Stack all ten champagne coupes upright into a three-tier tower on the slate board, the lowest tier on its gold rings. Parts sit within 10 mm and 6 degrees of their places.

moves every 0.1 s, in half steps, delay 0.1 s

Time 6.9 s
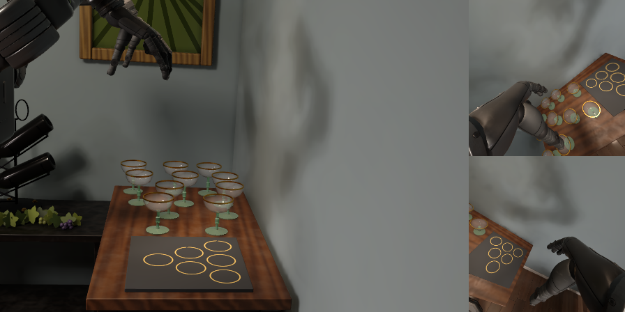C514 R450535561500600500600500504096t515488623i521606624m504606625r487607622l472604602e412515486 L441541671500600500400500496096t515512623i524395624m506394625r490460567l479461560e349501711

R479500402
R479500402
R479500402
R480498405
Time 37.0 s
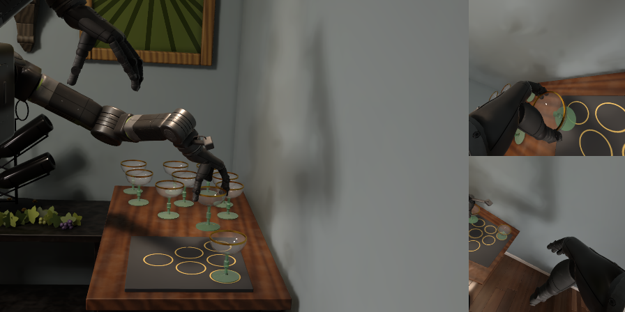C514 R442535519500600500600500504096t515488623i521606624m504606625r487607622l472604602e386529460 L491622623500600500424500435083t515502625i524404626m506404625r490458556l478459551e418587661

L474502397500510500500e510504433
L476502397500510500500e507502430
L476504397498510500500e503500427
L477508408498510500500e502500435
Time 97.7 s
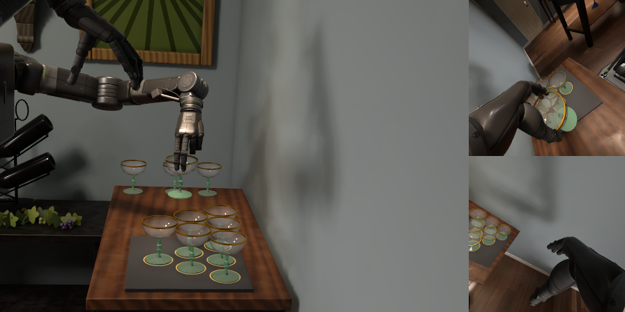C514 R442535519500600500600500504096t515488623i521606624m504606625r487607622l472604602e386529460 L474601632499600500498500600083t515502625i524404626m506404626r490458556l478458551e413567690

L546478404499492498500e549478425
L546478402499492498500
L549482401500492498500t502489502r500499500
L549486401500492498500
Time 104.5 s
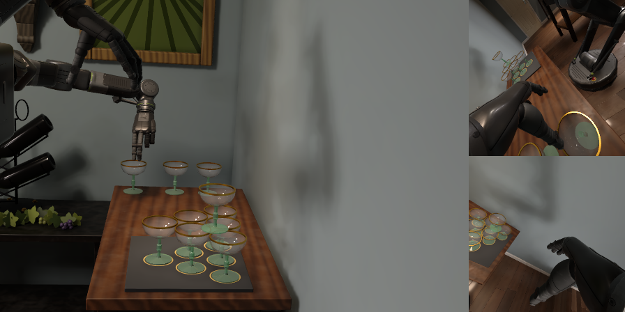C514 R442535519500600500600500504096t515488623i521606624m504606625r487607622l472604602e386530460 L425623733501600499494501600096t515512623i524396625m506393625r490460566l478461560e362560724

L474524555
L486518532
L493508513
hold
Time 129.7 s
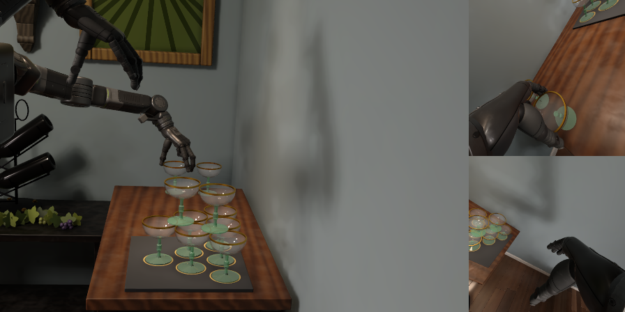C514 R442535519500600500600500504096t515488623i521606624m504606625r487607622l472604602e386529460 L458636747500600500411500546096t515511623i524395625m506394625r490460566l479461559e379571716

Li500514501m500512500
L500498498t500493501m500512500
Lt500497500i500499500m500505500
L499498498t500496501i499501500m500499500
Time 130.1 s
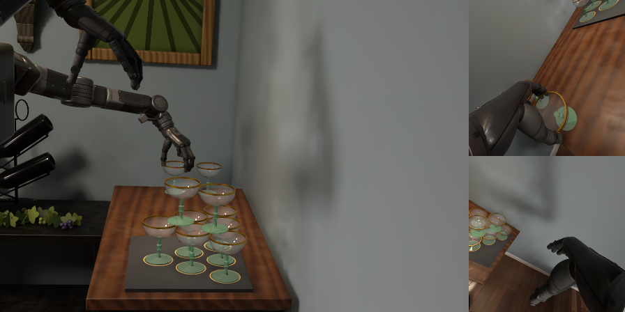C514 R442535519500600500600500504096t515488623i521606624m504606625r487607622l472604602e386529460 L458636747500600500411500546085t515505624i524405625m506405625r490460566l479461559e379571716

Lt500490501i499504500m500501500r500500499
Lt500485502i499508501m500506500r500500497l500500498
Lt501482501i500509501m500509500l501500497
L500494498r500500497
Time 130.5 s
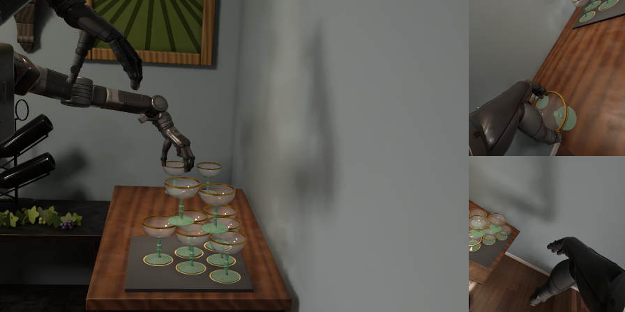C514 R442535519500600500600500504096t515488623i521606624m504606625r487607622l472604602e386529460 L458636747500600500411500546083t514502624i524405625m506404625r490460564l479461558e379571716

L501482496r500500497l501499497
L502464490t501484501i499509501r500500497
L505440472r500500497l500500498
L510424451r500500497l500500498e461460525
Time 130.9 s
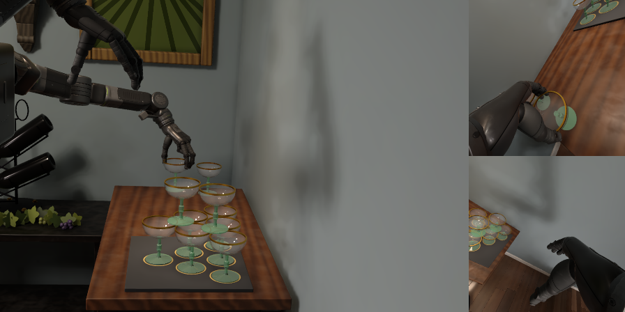C514 R442535519500600500600500504096t515488623i521606624m504606625r487607622l472604602e386529460 L459630745500600500411500546082t515502624i524405625m506404625r490460560l479460555e375568718

L515422430
L519432414
L522446402r500499498l500499498
L525452397
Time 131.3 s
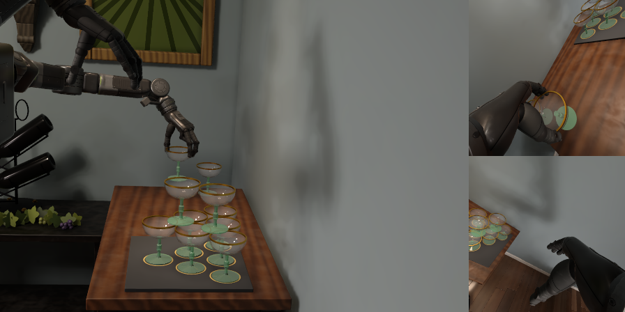C514 R442535519500600500600500504096t515488623i521606624m504606625r487607622l472604602e386529460 L463617729500600500411500546082t515502624i524405625m506404625r490460558l479460553e369562722

L526460393
L524466395r499499499l500499499
L524470393
L526472391499500498500
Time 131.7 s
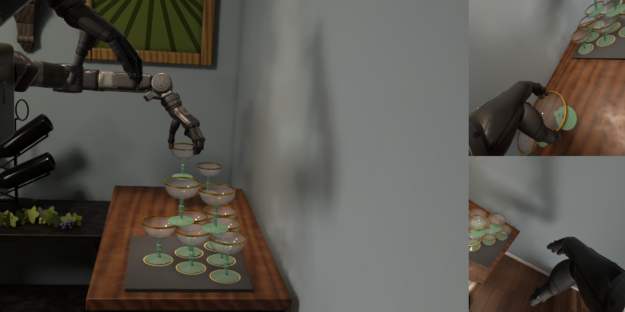C514 R442535519500600500600500504096t515488623i521606624m504606625r487607622l472604602e386529460 L469610708500600500411500546082t515502624i524405625m506404625r490459556l478459551e371561721

L527476391r500498499l500499500
L526478391e541504483
L525480389e548504479
L525480391e551506475
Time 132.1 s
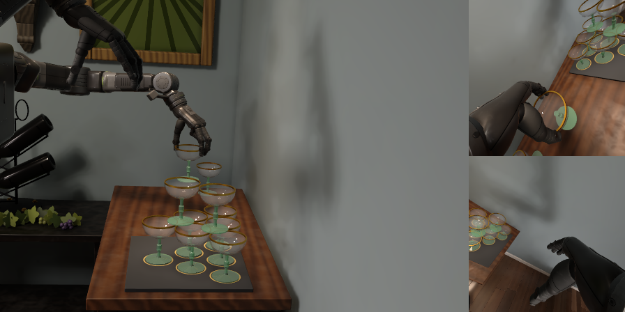C514 R442535519500600500600500504096t515488623i521606624m504606625r487607622l472604602e386529460 L475606686501600500411501546082t515502624i524405625m506404625r490457556l478458551e379562718

L524484393e555510470
L527484391e558512465
L525484391e561510459
L524484393e562508455
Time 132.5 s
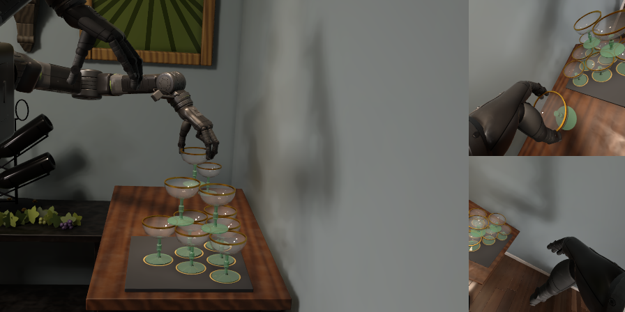C514 R442535519500600500600500504096t515488623i521606624m504606625r487607622l472604602e386529460 L481603664500600500411500546082t515502624i524405625m506404625r490457556l478458551e391565712

L524484393e563504452
L525484391
L525486391
L525486391
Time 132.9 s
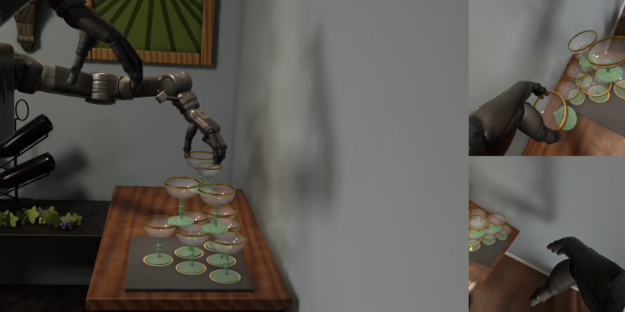C514 R442535519500600500600500504096t515488623i521606624m504606625r487607622l472604602e386529460 L486601642500600500411500546082t515502624i524405625m506404625r490457556l478458551e404566701

L524488393
L522490394
L521492404
L518496418e537492439
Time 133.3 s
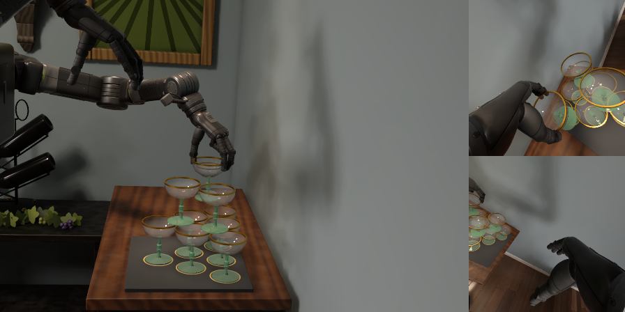C514 R442535519500600500600500504096t515488623i521606624m504606625r487607622l472604602e386529460 L492599620500600500411500546082t515501624i524405625m506404625r490457556l478458551e416566686

L512502443
L506502466
L501504486
L499500498
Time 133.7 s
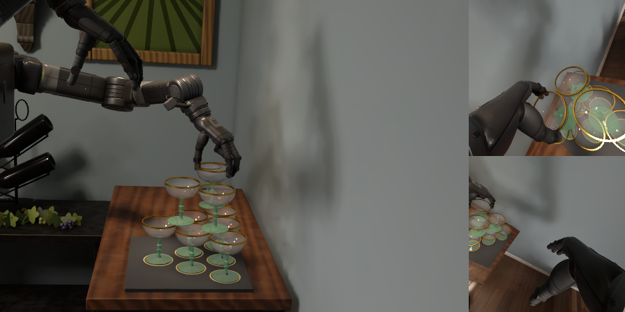C514 R442535519500600500600500504096t515488623i521606624m504606625r487607622l472604602e386529460 L494600612500600500411500546082t515502624i524405625m506404625r490457556l478458551e419565680

hold
hold
hold
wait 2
L497498505
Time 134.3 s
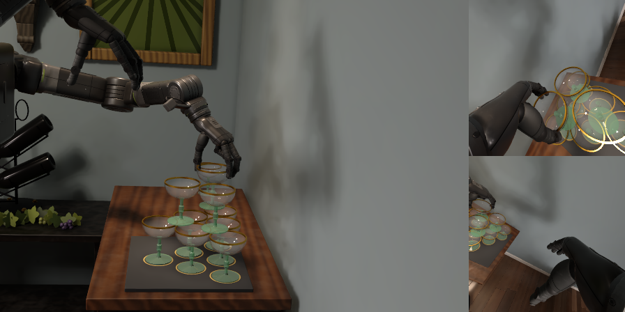C514 R442535519500600500600500504096t515488623i521606624m504606625r487607622l472604602e386529460 L494600611501600500411501546082t515502624i524405625m506404625r490457556l478458551e419566680

hold
hold
L498496501
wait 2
L500508502500502500500
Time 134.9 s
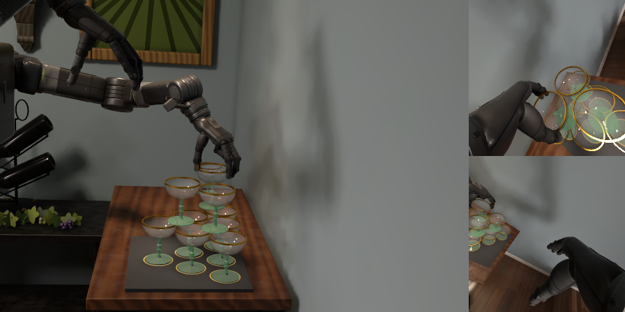C514 R442535519500600500600500504096t515488623i521606624m504606625r487607622l472604602e386529460 L494600612501600500411501546082t515502624i524405625m506404625r490457556l478458551e419566680

L501522502
L500530502
L498526501
L498518501
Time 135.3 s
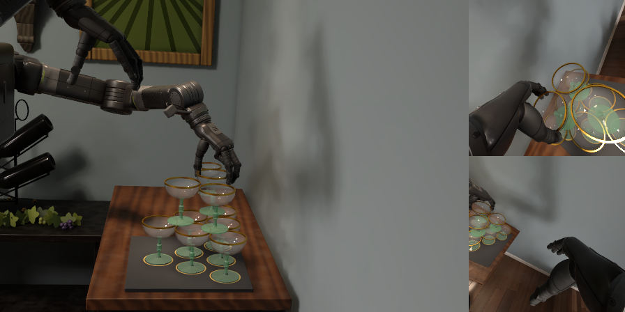C514 R442535519500600500600500504096t515488623i521606624m504606625r487607622l472604602e386529460 L495606612501600500412500547082t515502624i524405625m506404625r490457556l478458551e419568680

L498510501
L498502501500500500500
hold
hold
Lt500489501i499507501m500506500
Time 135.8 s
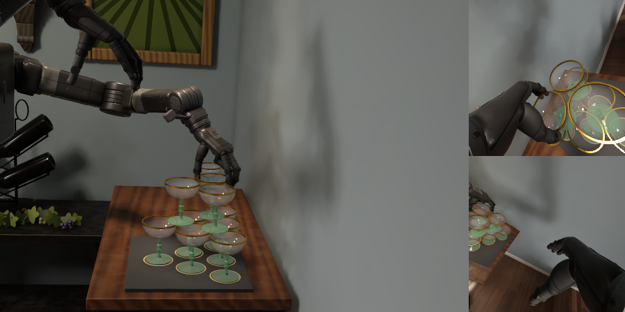C514 R442535519500600500600500504096t515488623i521606624m504606625r487607622l472604602e386529460 L495607612500600500412500547083t515502624i524405625m506404625r490457556l478458551e419569679

Lt500496500i500503500m500502500
Lt500501500i500499500m500499500
Lt500501500
L499496504t500501500i500498500m500498500
L499494504t500502500i500498500m500497500
L499480506500500502500t500505500i500494500m500494500r500501501l500501501
L497464512500498502500t500508499m500492500r500501502l500500503
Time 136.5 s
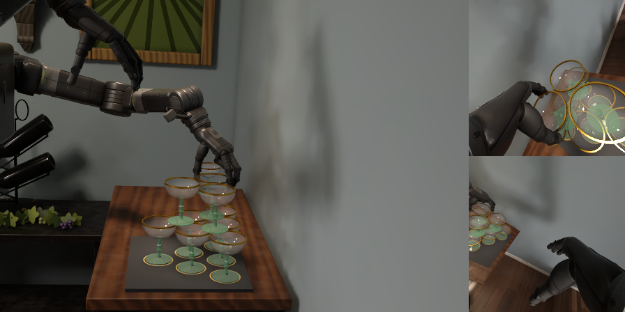C514 R442535519500600500600500504096t515488623i521606624m504606625r487607622l472604602e386529460 L495606612500600500412500547091t514506624i524400625m506400625r490457556l478458551e419568680

L497450536500490500500i499496500r500502506l500501504
L497450565500482500500i500497499r500501504l501502506
L496466594500478500500r500503504
L494486610500478500500r500502503l500501502e464488563
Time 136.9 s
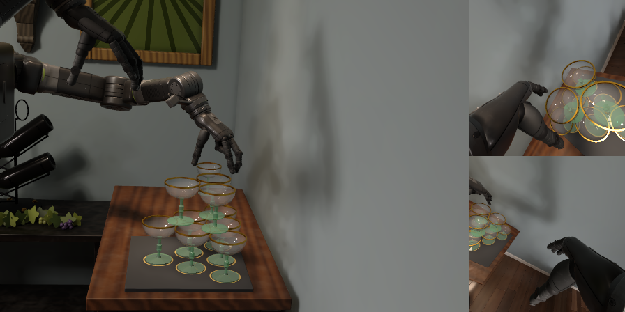C514 R442535519500600500600500504096t515488623i521606624m504606625r487607622l472604602e386529460 L494597623500600500407500537096t515512623i524397625m506394625r490459561l478460557e416565686

L493506620500476500500i500497499r500501503l500500502
L495514620500476500500r500500502
L494522616500476502500r500500502
L494522616500476500500r500500502
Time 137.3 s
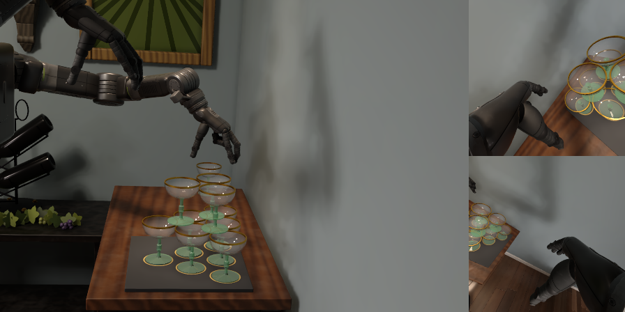C514 R442535519500600500600500504096t515488623i521606624m504606625r487607622l472604602e386529460 L493600648499600500402499521096t514512623i524395625m506394625r490461564l478460559e406565699

L495522614500476500500r500499501l501501501
L494524618502476500500r500499501
L495524614500476500500e458496537
L493524614500476500500e461494534
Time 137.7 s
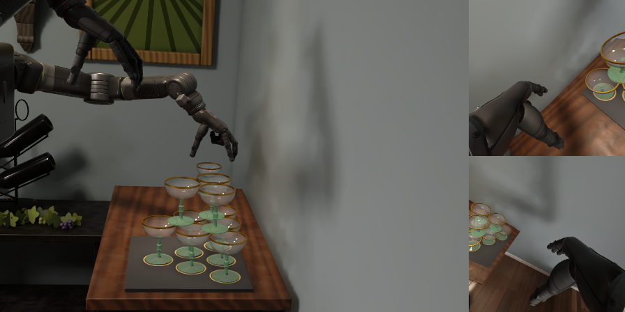C514 R442535519500600500600500504096t515488623i521606624m504606625r487607622l472604602e386529460 L492605671499600500400499505096t515512623i524395624m506394625r490460566l479461560e397566707

L494524616500476500500e462496530
L494524616502476500500
L495524614502476500500
L494524616500476498500
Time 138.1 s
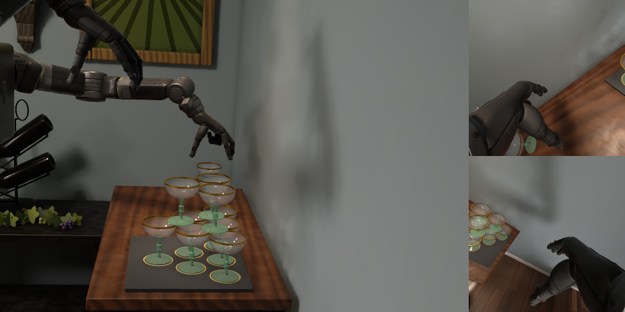C514 R442535519500600500600500504096t515488623i521606624m504606625r487607622l472604602e386529460 L490611694499600500401499488096t515512623i524395624m506394625r490460566l479461560e390565712

L494526616500476498500
L495526614500476500500
L495524614502476500500
L495526614502476500500
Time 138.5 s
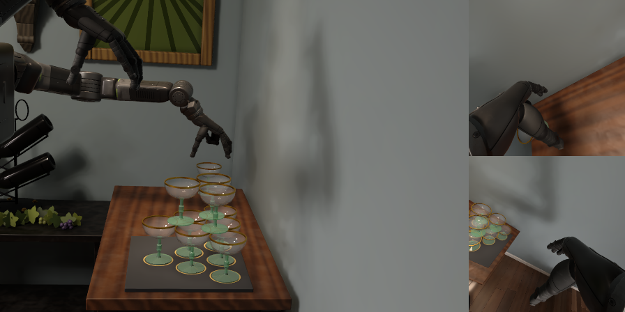C514 R442535519500600500600500504096t515488623i521606624m504606625r487607622l472604602e386529460 L489616718499600500404499471096t515512623i524395624m506394625r490460566l479461560e387566713

L493528612502476500500e503498497
L494528608500476498500
L496526600502476499500
L498528586502476499500
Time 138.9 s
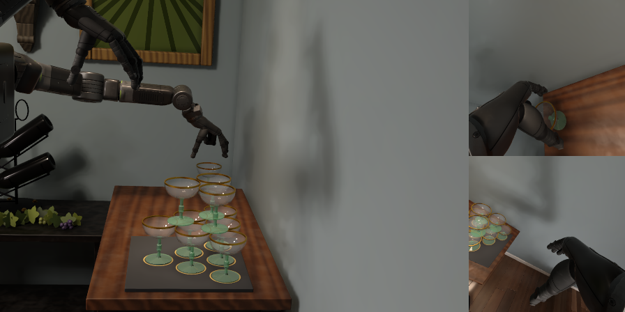C514 R442535519500600500600500504096t515488623i521606624m504606625r487607622l472604602e386529460 L487622740499600499411499455096t515512623i524395624m506394625r490460566l479461560e390567712

L497524561502482500500
L497518536500486500500
L501508515
hold
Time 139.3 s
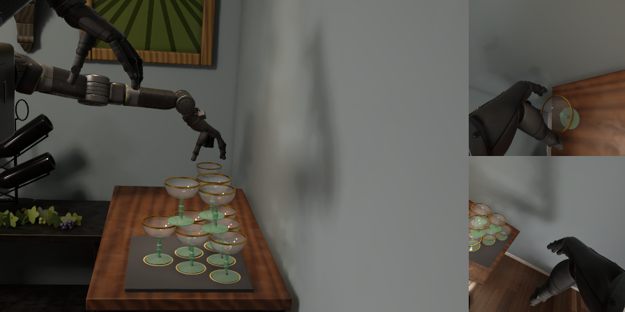C514 R442535519500600500600500504096t515488623i521606624m504606625r487607622l472604602e386529460 L487627750499600499416499446096t515512623i524395624m506394625r490460566l479461560e394568708

L500496498502500499500
hold
hold
hold
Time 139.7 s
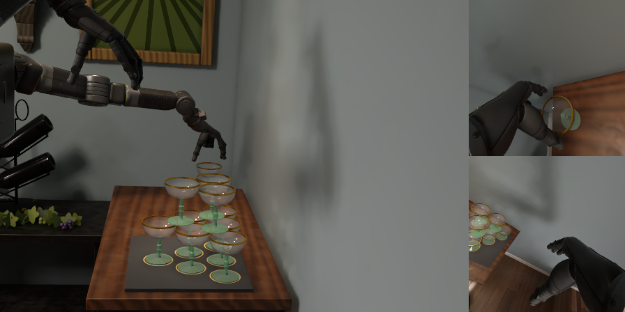C514 R442535519500600500600500504096t515488623i521606624m504606625r487607622l472604602e386529460 L487627750500600500416500446096t515512623i524395624m506394625r490460566l479461560e394568708

hold
hold
L497496495
hold
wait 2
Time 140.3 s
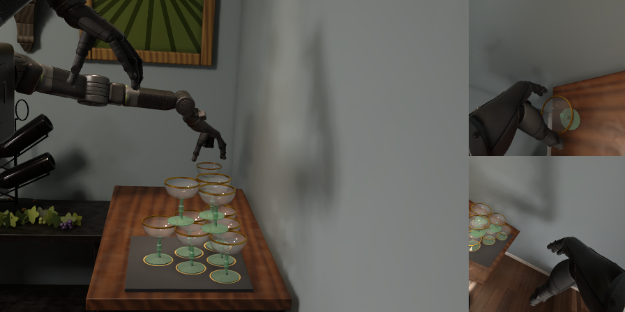C514 R442535519500600500600500504096t515488623i521606624m504606625r487607622l472604602e386529460 L487627749500600500416500446096t515512623i524395624m506394625r490460566l479461560e394568709

L500520498
L503540497
L501546494
L500534498
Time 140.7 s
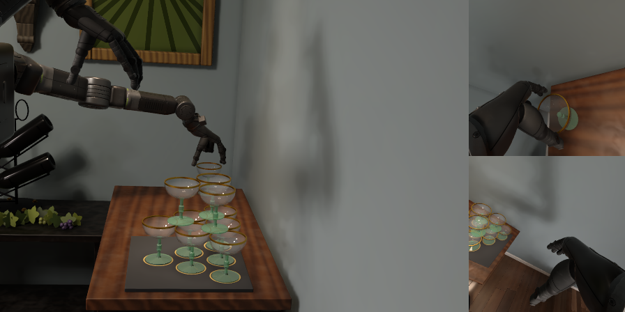C514 R442535519500600500600500504096t515488623i521606624m504606625r487607622l472604602e386529460 L487633749499600500416499446096t515512623i524395624m506394625r490460566l479461560e396571706

L498518500
L498506500
hold
hold
hold
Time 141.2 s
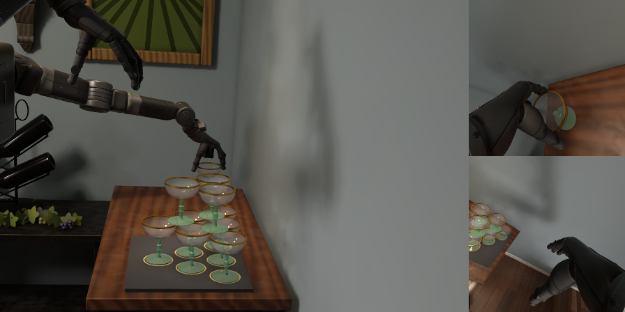C514 R442535519500600500600500504096t515488623i521606624m504606625r487607622l472604602e386529460 L487636749499600500416500446096t515512623i524395624m506394625r490460566l479461560e397572705

L499498498t500490501i500506501m500505500
Lt500485501i500512501m500511500
L498500500t500490501i500512500m500512500
Lt500498500i500496499m500505500
Lt500494501i500495500m500498500l500500499
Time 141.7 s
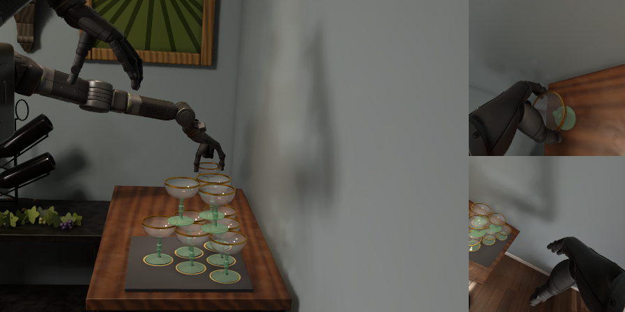C514 R442535519500600500600500504096t515488623i521606624m504606625r487607622l472604602e386529460 L487636749499600500416500446085t515503624i524403625m506403625r490460566l479461560e397572705

Lt500487501i499499501m500500501r500500497l500500497
Lt500483502i499506502m500504501l501500497
Lt501486501i499507502m500506500r500500497
Lt501486501i500509502m500508500r500500497l501499497
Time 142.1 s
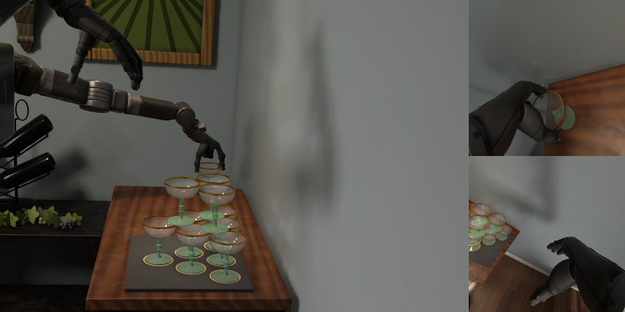C514 R442535519500600500600500504096t515488623i521606624m504606625r487607622l472604602e386529460 L487636749499600500416500446086t514500625i524397625m506402626r490460563l479461557e397572705

L499494498i500510502r500500497
L499482494t501485501r500500497
L499464487499500498500r500500497l500500498
L499438463499502498500
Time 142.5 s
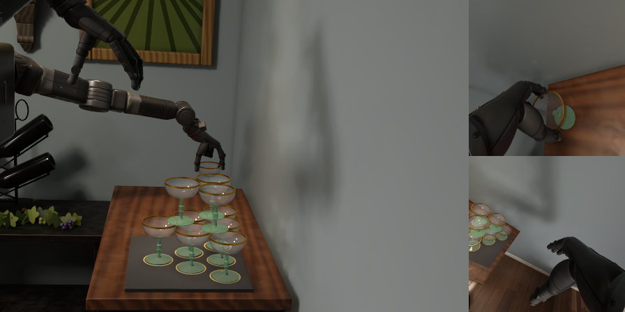C514 R442535519500600500600500504096t515488623i521606624m504606625r487607622l472604602e386529460 L488633748500600500416500446084t515500625i524401626m506403626r490460560l479460554e395571707

L497422436i499505501r500499497l500500498
L496418417500502500500e465468533
L496424406500502500500e476470523
L497430401500504500500r499499499l500499499e488476514
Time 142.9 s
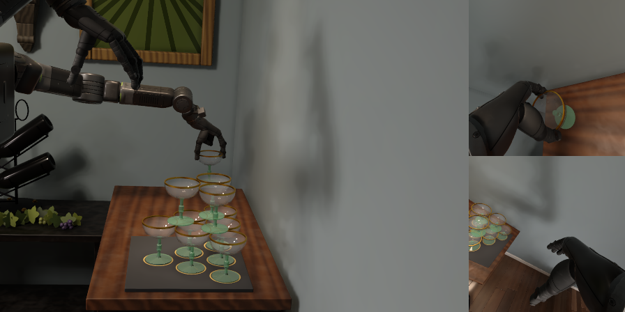C514 R442535519500600500600500504096t515488623i521606624m504606625r487607622l472604602e386529460 L488619733501600500415501447084t515500625i524400626m506402626r491459557l479460552e388565713

L496434396
L497438394
L497440392498504500500r500498499l500499499
L499442393
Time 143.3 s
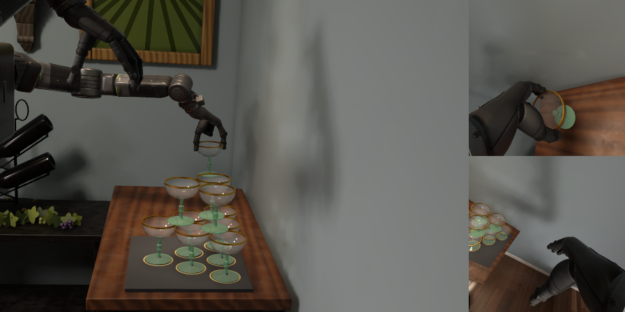C514 R442535519500600500600500504096t515488623i521606624m504606625r487607622l472604602e386529460 L488607712501600500414501449084t515500625i524400626m506402626r490458556l478459551e388563714

L498442390500504502500
L497446392e536484480
L497446392500502500500
L498446390500504500500
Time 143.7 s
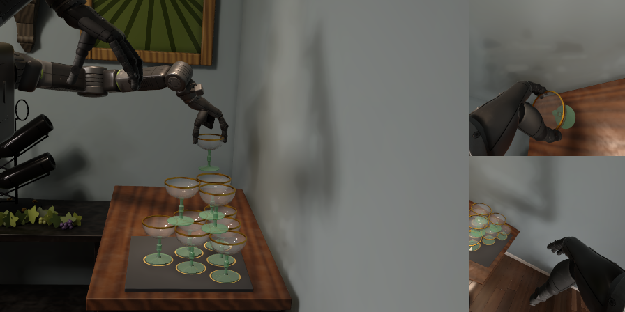C514 R442535519500600500600500504096t515488623i521606624m504606625r487607622l472604602e386529460 L488596690501600500413501450084t515500625i524400626m506402626r490457556l478458551e394560710

L498448390
L497450392
L496450390498502500500t499485501
L495450392498504500500
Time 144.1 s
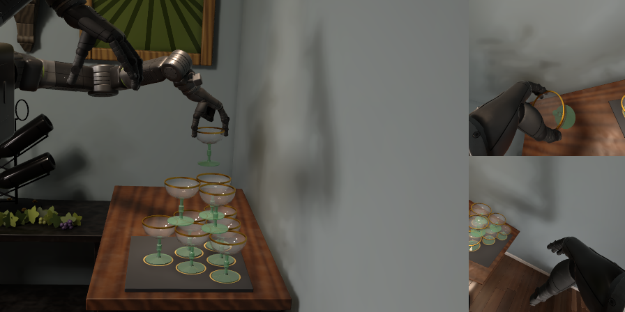C514 R442535519500600500600500504096t515488623i521606624m504606625r487607622l472604602e386529460 L488586668501600500412501452084t515500625i524400626m506402626r490457556l478458551e404559702

L495452392500504502500e553474445
L498452390
L498454390500502500500
L496458388500504500500
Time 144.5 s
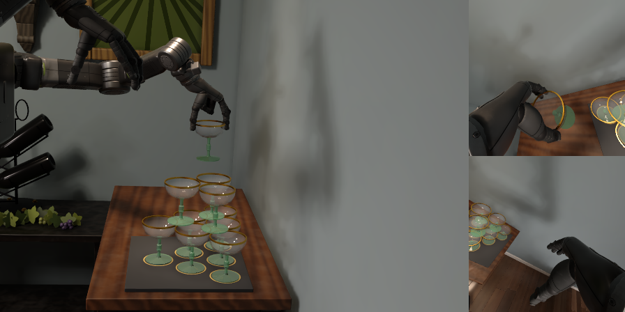C514 R442535519500600500600500504096t515488623i521606624m504606625r487607622l472604602e386529460 L488577645500600500411500454084t514500625i524400626m506402626r490457556l478458551e415554690

L496460390
L496462390500504500500
L494466389t501485501e534474418
L495472386e530472413
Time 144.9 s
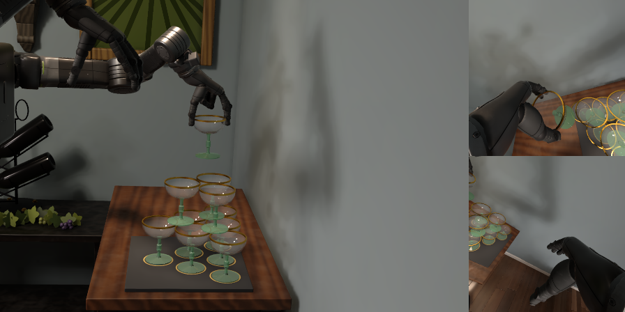C514 R442535519500600500600500504096t515488623i521606624m504606625r487607622l472604602e386529460 L488570623500600500410500456084t514500625i524400626m506402626r490457556l478458551e424550673

L494480387500502500500e527472406
L496498398500504500500e517476424
L497516419e510474443
L497524452499502498500e502480474
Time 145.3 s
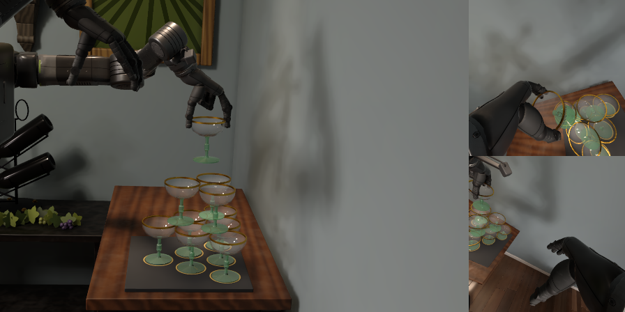C514 R442535518500600500600500504096t515488623i521606624m504606625r487607622l472604602e386529460 L489569602500600500409500458084t514500625i524400626m506402626r490457556l478458551e429544658

L496526481e499492494
L498516500
hold
hold
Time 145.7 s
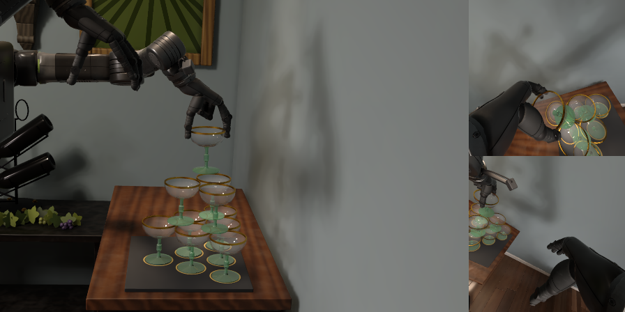C514 R442535519500600500600500504096t515488623i521606624m504606625r487607622l472604602e386529460 L489574599501600500409501458084t514500625i524400626m506402626r490457556l478458551e429543657

hold
hold
hold
L497496503
L497496505
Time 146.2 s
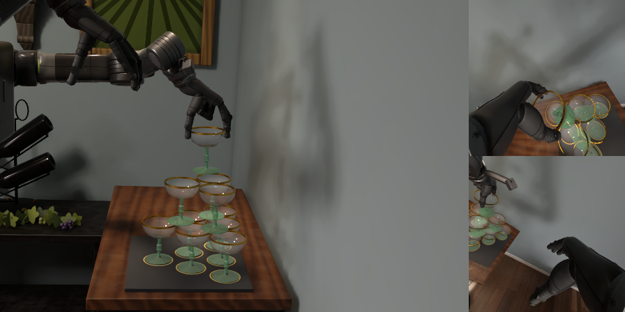C514 R442535519500600500600500504096t515488623i521606624m504606625r487607622l472604602e385529460 L489574599501600500409501458084t514500625i524400626m506402626r490457556l478458551e429543657

L496496507
hold
hold
hold
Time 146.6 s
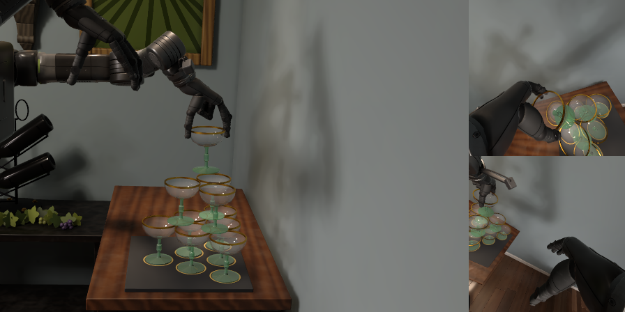C514 R442535519500600500600500504096t515488623i521606624m504606625r487607622l472604602e385529460 L488573599501600500409500458084t514500625i524400626m506402626r490457556l478458551e429543657

L500512500501500504500
L502526499500500508500
L500534498t502485500
L500528500
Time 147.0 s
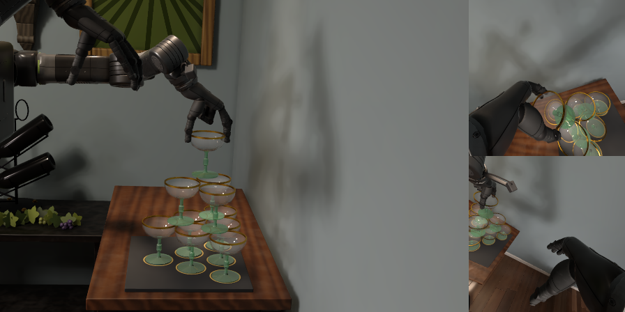C514 R442535519500600500600500504096t515488623i521606624m504606625r487607622l472604602e385529460 L489578599497600500409497458084t514500625i524400626m506402626r490457556l478458551e429545656

L498520501
L497512503
L497504503
hold
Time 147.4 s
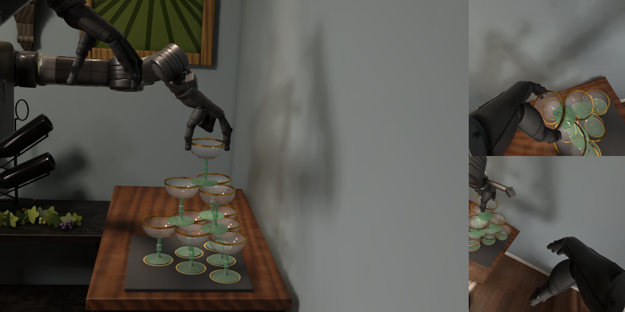C514 R442535519500600500600500504096t515488623i521606624m504606625r487607622l472604602e385529460 L489581599497600500409497458083t515500624i524400626m506402626r490457556l478458551e429547657

Lt499486501
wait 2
Lt500493501i500503501m500504500
Lt501500500i500499500m500500501
L497498503t501500500m500499500
Lt501501500i500499500m500498500
Lt500501500i500498500m500497500
